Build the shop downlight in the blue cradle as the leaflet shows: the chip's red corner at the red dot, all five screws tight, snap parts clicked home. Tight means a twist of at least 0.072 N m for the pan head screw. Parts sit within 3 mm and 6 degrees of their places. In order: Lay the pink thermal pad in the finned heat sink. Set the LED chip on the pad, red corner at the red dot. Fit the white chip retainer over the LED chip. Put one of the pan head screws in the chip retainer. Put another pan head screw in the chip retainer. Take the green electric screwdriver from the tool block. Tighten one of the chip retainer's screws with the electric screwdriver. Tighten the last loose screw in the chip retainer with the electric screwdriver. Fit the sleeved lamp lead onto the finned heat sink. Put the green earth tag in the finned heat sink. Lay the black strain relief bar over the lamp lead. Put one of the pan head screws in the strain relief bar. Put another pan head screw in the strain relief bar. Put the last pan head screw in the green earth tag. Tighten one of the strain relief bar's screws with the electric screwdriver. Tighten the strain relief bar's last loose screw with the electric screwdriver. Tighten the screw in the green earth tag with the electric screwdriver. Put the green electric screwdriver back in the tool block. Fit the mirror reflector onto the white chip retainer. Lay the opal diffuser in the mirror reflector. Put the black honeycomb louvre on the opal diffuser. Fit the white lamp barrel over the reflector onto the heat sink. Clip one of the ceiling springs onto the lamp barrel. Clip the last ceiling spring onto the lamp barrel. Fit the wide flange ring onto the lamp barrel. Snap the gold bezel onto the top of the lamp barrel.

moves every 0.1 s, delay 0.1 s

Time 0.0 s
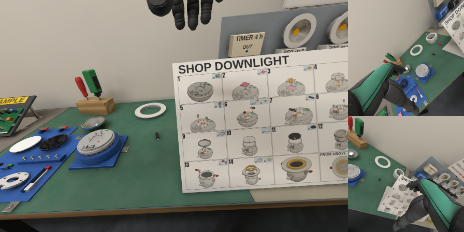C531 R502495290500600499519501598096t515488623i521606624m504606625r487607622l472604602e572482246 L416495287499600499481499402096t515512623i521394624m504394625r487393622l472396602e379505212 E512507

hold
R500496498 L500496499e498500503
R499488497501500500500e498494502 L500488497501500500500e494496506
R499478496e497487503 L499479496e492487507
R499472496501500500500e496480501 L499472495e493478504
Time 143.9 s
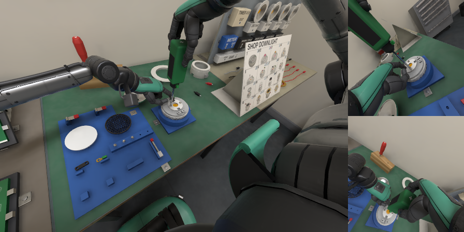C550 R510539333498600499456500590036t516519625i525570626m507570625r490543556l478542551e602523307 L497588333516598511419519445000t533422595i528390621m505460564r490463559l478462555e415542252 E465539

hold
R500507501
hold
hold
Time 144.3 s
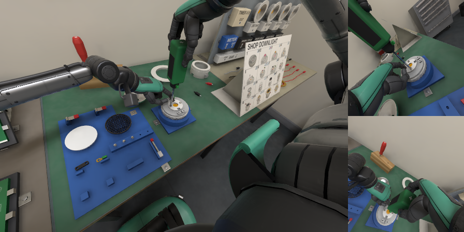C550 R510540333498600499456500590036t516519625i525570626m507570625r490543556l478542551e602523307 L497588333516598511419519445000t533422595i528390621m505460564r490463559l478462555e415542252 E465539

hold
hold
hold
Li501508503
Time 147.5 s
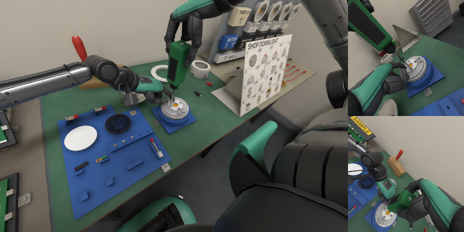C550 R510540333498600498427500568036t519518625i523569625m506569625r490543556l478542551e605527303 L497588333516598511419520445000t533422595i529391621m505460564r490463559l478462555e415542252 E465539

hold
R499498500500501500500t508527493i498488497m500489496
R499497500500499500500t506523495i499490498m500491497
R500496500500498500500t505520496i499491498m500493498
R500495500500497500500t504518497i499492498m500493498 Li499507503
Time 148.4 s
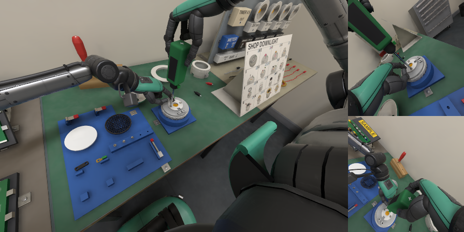C550 R510539333499600498423500563037t519518625i523570626m505570626r490543556l478542551e605527303 L497588333517598511419520445000t533422595i529390622m505460564r490463559l478462555e415542252 E465539

R500498500499496500500t499513498
R500498501499497500500t498512498 Li499507502
Rt498512498i500493499
Rt498512498
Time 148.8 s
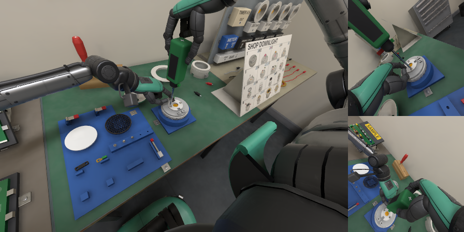C550 R510538333498600497419500559037t519518625i523571625m506570626r490543556l478542551e605527304 L497588333516598511419520445000t533422595i529390621m505460564r490463559l478462555e415542252 E465539

Li500507502
Rt498512498
Ri500494498
R500495500t499516497i499492498m499493497
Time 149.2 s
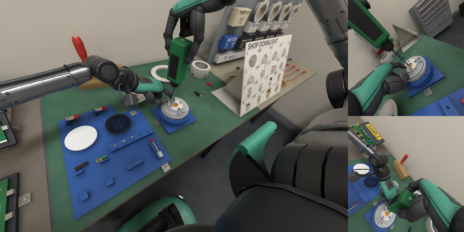C550 R510538333499600497419501559038t517518625i523570626m506570626r490543556l478542551e605527304 L497588333516598511419520445000t533422595i529390621m505460564r490463559l478462555e415542252 E465539

R500489500t500518497m499492497
R505484503i499491498
R515485508500501500500
R528490515500503500500t500517496 L499500499
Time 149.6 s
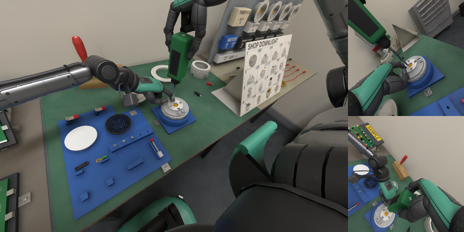C550 R511534334499600497419500559037t516518625i523570625m505570626r490543556l478542551e605526304 L497588333516598511419520445000t533422595i529390621m505460564r490463559l478462555e415542252 E465539

R540497521500504500500 L500493499i499507503
R546500525500505500500 L500484500
R548501525500505499500 L500476500
R547501525501505499500 L500475500i500498499
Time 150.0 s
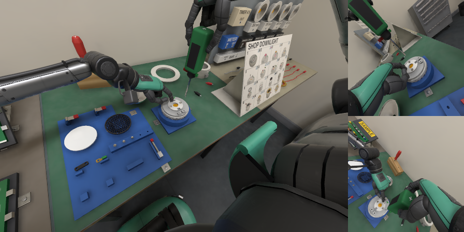C550 R527533342498600497423500563037t516518624i523570625m505570626r490543556l478542551e610532297 L497584333515598510419518445000t533422595i528396624m505460564r490463559l478462555e415539252 E465539

R547502525501505500500 L500479499i501495498
R546502525500505500500t499517497e507512488 L500487499i501494498
R545501524500505499500e504511492 L500494500e500494500
R539501521500504499500 L500499500
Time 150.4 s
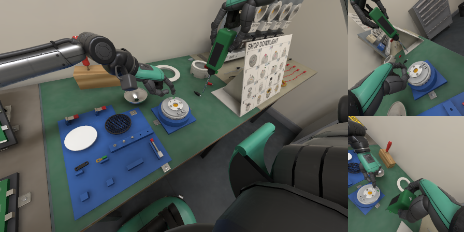C550 R544533351498600498427500568037t516518624i523570625m505570626r490543556l478542551e613535292 L497577333514598510418517445000t533422595i529392622m505460564r490463559l478462555e415537252 E465539

R530499516500503499500
R519501509500502499500
hold
hold
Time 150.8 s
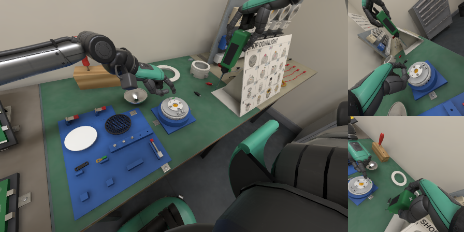C550 R557535359499600498430501571037t514518624i523570625m505570626r490543556l478542551e614538291 L497577333514599509418517445000t533422595i529390622m505460564r490463559l478462555e415536253 E465539

hold
hold
hold
hold
hold
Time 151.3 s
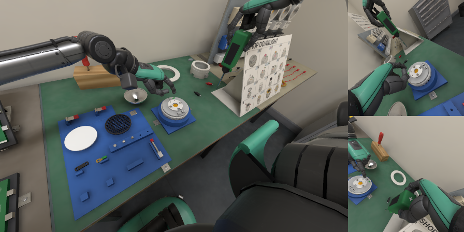C550 R557535359499600498430501571037t514518624i523570625m505570626r490543556l478542551e614538291 L497577333514599509418517445000t533422595i529390622m505460564r490463559l478462555e415536252 E465539

R499498499
hold
R500498499
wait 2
R500489499
R500478499
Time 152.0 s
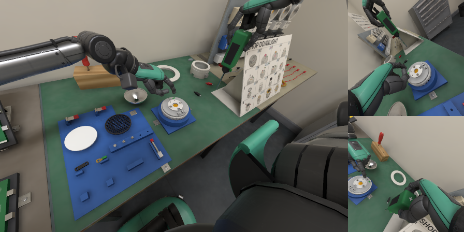C550 R557534358499600498430501571037t514518624i523570625m505570626r490543556l478542551e614538291 L497577333514599509418517445000t533422595i529390622m505460564r490463559l478462555e415536252 E465539

R500464499
R500456500t502518497i499492498
R499451500
R499450499
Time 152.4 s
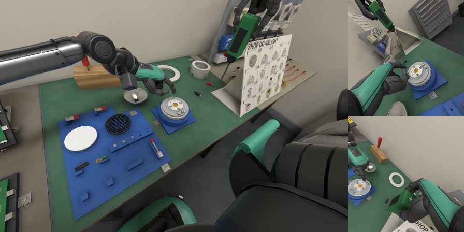C550 R557522359499600498430500571037t514518624i523570625m505570626r490543556l478542551e611532296 L497577333514599509418517445000t533422595i529390622m505460564r490463559l478462555e415536252 E465539

R500454499
R500460499
R500471499500500500500
R500480499
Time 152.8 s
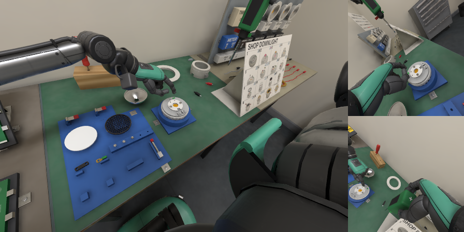C550 R557504359499600498430500571037t515518625i523570625m505570626r490543556l478542551e604523304 L497577333514599509418517445000t533422595i529390622m505460564r490463559l478462555e415536252 E465539

R500490499
hold
R500499500
hold
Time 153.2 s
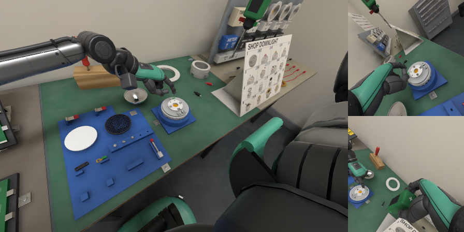C550 R557499359499600498430500571037t515518625i523570625m505570626r490543556l478542551e602519305 L497577333514599509418517445000t533422595i529390622m505460564r490463559l478462555e415536252 E465539

hold
hold
hold
B498497500
B494492500
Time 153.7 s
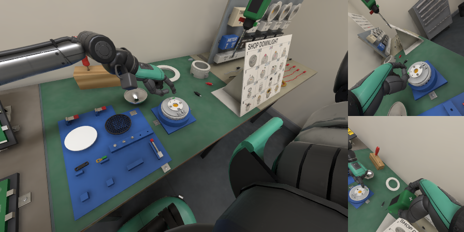C550 R557499359499600498430500571037t515518625i523570625m505570626r490543556l478542551e602519305 L497577333514599509418517445000t533422595i529390622m505460564r490463559l478462555e415536252 E465539

B490486500
B485480500
B481474500
B477469500
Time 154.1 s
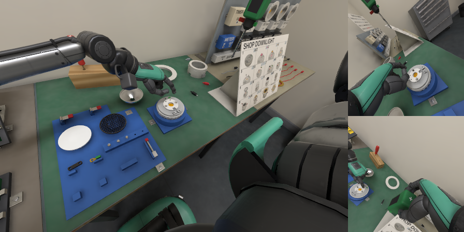C550 R557499359499600498430501571037t515518625i523570625m505570626r490543556l478542551e602519305 L497577333515598509418517445000t533422595i529390622m505460564r490463559l478462555e415536252 E465539

B475466500
B472462500
B471459500
B469458500
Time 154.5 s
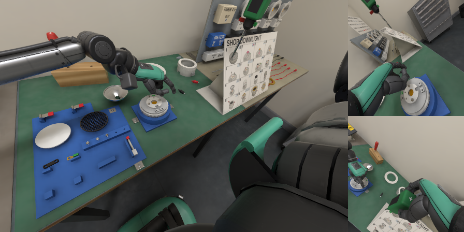C550 R557499359499600498430501571037t515518625i523570625m505570626r490543556l478542551e605519305 L497577333515598509418517445000t533422595i529390622m505460564r490463559l478462555e418536252 E465539

B469458500
B469458500
B470459500
B472461500
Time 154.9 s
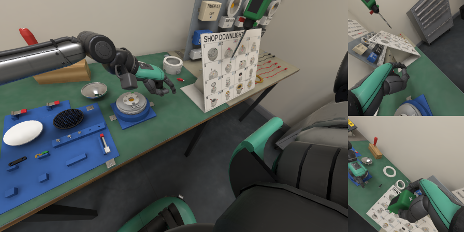C550 R557499359499600498430500571037t515518625i523570625m505570626r490543556l478542551e602520305 L497577333514599509418517445000t533422595i529390622m505460564r490463559l478462555e415536253 E465539

B474465500
B477469500
Rt500517496i500492498 B481474500
B485478500
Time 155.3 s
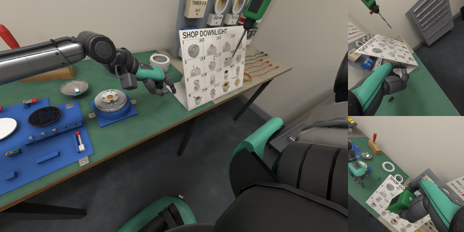C550 R557500359498600498430500571037t515518625i523570625m505570626r490543556l478542551e601520305 L497577333514599509418517445000t533422595i529390622m505460564r490463559l478462555e414536252 E465539

B489485500
B493491500
hold
hold
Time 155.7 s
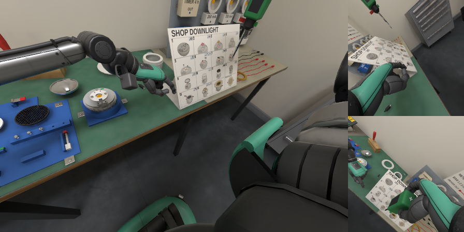C550 R557500359498600498430500571037t514518624i524570625m505570626r490543556l478542551e601520305 L497577333514599509418517445000t533422595i529390622m505460564r490463559l478462555e414536252 E465539

hold
hold
hold
hold
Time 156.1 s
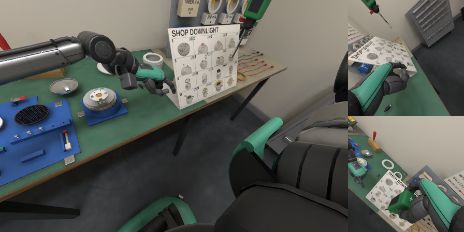C550 R557499359499600498430500571037t514518624i524570625m505570626r490543556l478542551e602519305 L497577333514599509418517445000t533422595i529390622m505460564r490463559l478462555e415536252 E465539

hold
hold
Rt502518497m500491497 E505499
E525494
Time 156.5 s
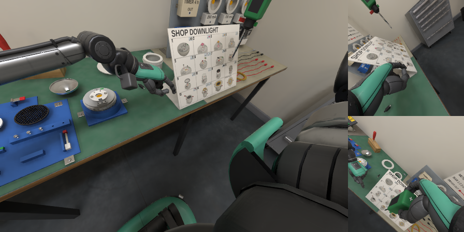C550 R557499359499600498430500571037t514518624i524570625m505570626r490543556l478542551e602519305 L497577333514599509418517445000t533422595i529390622m505460564r490463559l478462555e415536252 E465539

E557485
E593476
E620469
E631466
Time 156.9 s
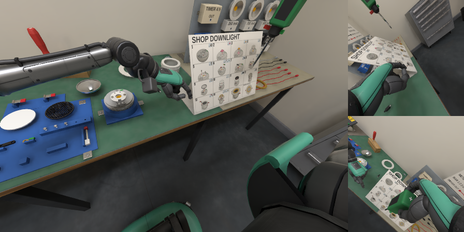C549 R578500347498600498443500582037t515518624i524570625m506570626r490543556l478542551e613520287 L514577331516599507410517459000t533422595i529390622m505460564r490463559l478462555e420536266 E475536

E624468
E599474
E563483
hold
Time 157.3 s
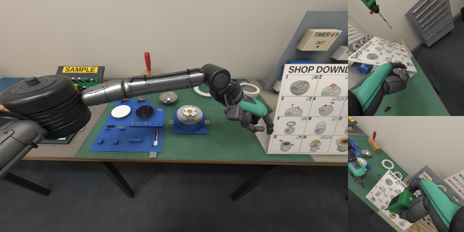C543 R627502290498600499493500600037t515518624i524570625m506570626r490543556l478542551e627522220 L564580309517599498402517511000t533422595i529390622m505460564r490463559l478462555e450539300 E506528

hold
hold
hold
hold
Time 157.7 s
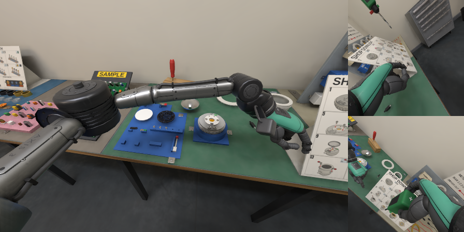C541 R631503281498600500500500600037t515518624i524570625m506570626r490543556l478542551e626523211 L570580304517599497403517517000t533422595i529390622m505460564r490463559l478462555e455539304 E511527

hold
L489498504
L477498509
L461501515500500501500
L451506518e457504500
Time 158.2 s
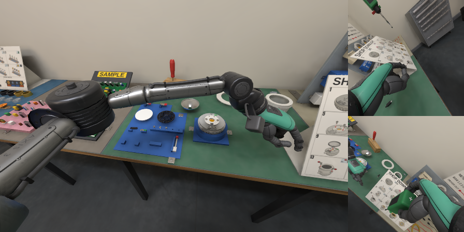C541 R631503281498600500500500600037t515518624i524570625m506570626r490543556l478542551e626523211 L562580307517599497403517518000t533422595i529390622m505460564r490463559l478462555e447540304 E511527

L445509521500500501500e452505498
L444509522500500501500e452506494
L444510522500500502500
L444508522
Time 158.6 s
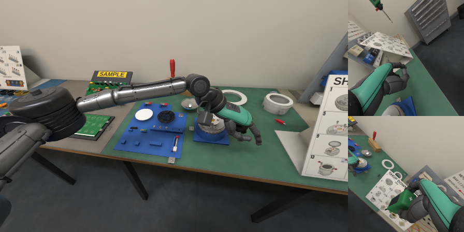C541 R631503281498600500500500600037t515518624i524570625m506570626r490543556l478542551e626523211 L540584316516599497403516517000t533422595i529390622m505460564r490463559l478462555e428543302 E511527

L443509521500500502500
L443508522500500502500e461504485
L444507522e465501485
L444506523500500502500e468500484
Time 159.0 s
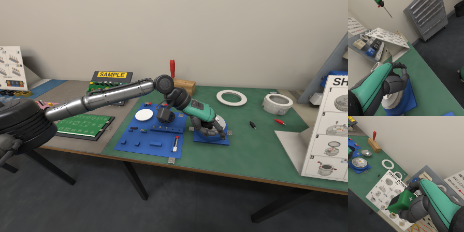C541 R631503281498600500500500600037t515518624i524570625m506570626r490543556l478542551e626523211 L520587323514599498402514517000t533422595i529390622m505460564r490463559l478462555e416545298 E511527

L444506522e471501483
L444505522500500502500e474500483
L443506522e477500484
L443504523500501502500
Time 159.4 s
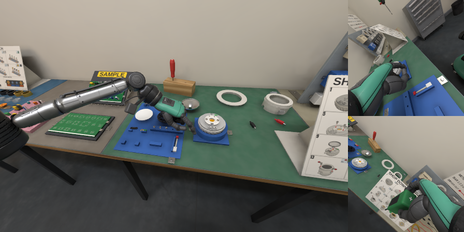C541 R631502281498600500500500600037t515518624i524570625m506570626r490543556l478542551e626523211 L497589332512599498402512517000t533422595i529390622m505460564r490463559l478462555e403545291 E511527

L444504522
L444504522500500502500
L444503522
L445504522500500502500e492496492
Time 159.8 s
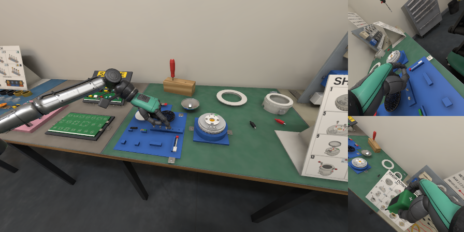C541 R631502280498600500500500600037t515518624i524570625m506570626r490543556l478542551e626523211 L474591341510599498402511517000t533422595i529390622m505460564r490463559l478462555e396545285 E511527

L448507521
L454512518501500502500
L469520511
L485522506
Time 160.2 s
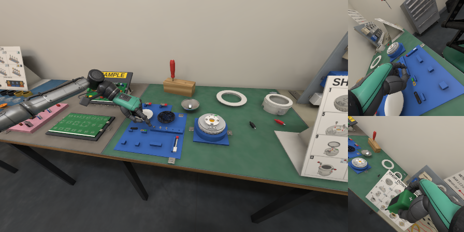C541 R631503281498600500500500600037t515518624i524570625m506570626r490543556l478542551e626523211 L453596350509600499402509517000t533422595i529390622m505460564r490463559l478462555e393546282 E511527

L495516502
hold
hold
hold
hold
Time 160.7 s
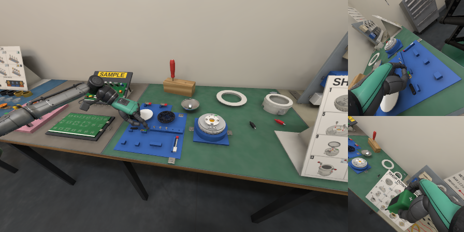C541 R631503281498600500500500600037t515518624i524570625m506570626r490543556l478542551e626523211 L452600350508600499402508517000t533422595i529390622m505460564r490463559l478462555e394547282 E511527

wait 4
L501499499
hold
hold
Rt503518497
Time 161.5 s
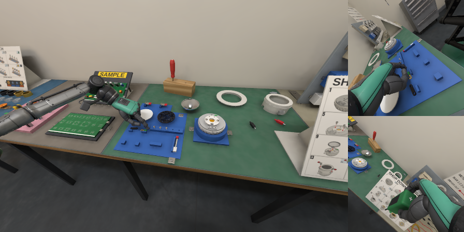C541 R631503281498600500500500600037t515518624i524570625m506570626r490543556l478542551e626523211 L452600350508600499402508517000t533422595i529390622m505460564r490463559l478462555e394547282 E511527

hold
hold
L501505500
L501511500499500500500
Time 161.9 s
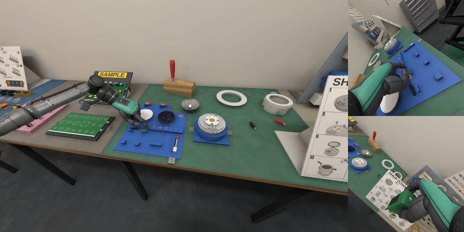C541 R631503281498600500500500600037t517518625i524570625m506570626r490543556l478542551e626523211 L452601350508600499402508517000t533422595i529390622m505460564r490463559l478462555e394548283 E511527

L501512500
Rt500517497 L500508501
L498503502
L497501503
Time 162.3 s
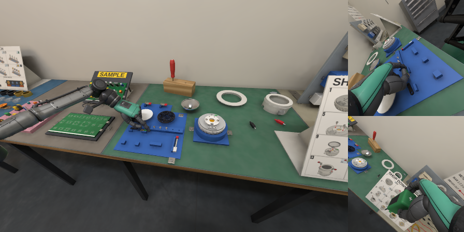C541 R631503281498600500500500600037t516518625i524570625m506570626r490543556l478542551e626523211 L453604350508600498402509517000t533422595i529390622m505460564r490463559l478462555e395549283 E511527

L496499502
L495499501
L494500501
L494500501
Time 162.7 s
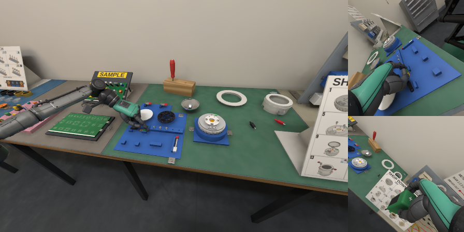C541 R631503281498600500500500600037t516518625i524570625m506570626r490543556l478542551e626523211 L451604351508600498402509517000t533422595i529390622m505460564r490463559l478462555e395549283 E511527

L494500500
L494499500
L495500501
L495499501
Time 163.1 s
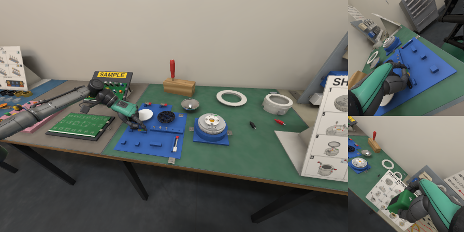C541 R631503281498600500500500600037t516518625i524570625m506570626r490543556l478542551e626523211 L449605352508600498402509517000t533422595i529390622m505460564r490463559l478462555e395549283 E511527

L495500501
L494499501
Rt499517497m500491497 L494500501
L494499501
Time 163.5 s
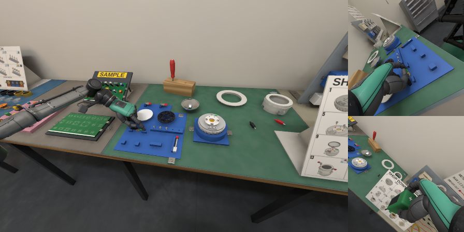C541 R631503281498600500500500600037t516518625i524570625m506570626r490543556l478542551e626523211 L447605352508600498402509517000t533422595i529390622m505460564r490463559l478462555e395549283 E511527

L496495500e498494500
L497490500
L499487500
L500486500
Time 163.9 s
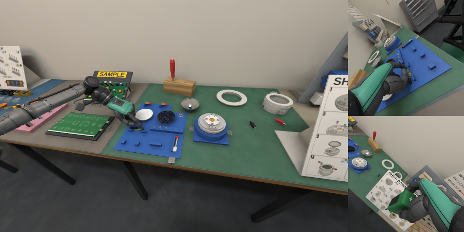C541 R631502281498600500500500600037t515518625i524570625m506570626r490543556l478542551e626523211 L445601352508600498402509517000t533422595i529390622m505460564r490463559l478462555e394547283 E511527

L500490500
hold
L500499499
hold
hold
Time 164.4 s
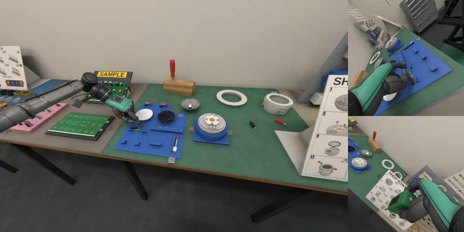C541 R631503281498600500500500600037t515518625i524570625m506570626r490543556l478542551e626523211 L445599352508600498402508517000t533422595i529390622m505460564r490463559l478462555e394546283 E511527

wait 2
Rt502518497 L503491496
L510483491500501501500
L522482481501501504500
L533488472501500506500
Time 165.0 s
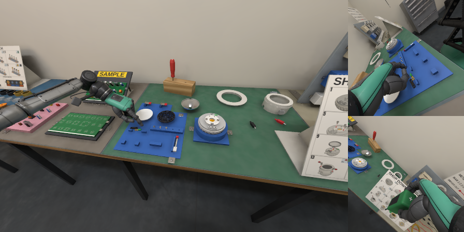C541 R631502281498600500500500600037t515518625i524570625m506570626r490543556l478542551e626523211 L447596351508600498402508518000t533422595i529390622m505460564r490463559l478462555e393545282 E511527

L540492466501500507500
L542495464501500507500
L543498464501500507500e500493501
L542500464501500507500
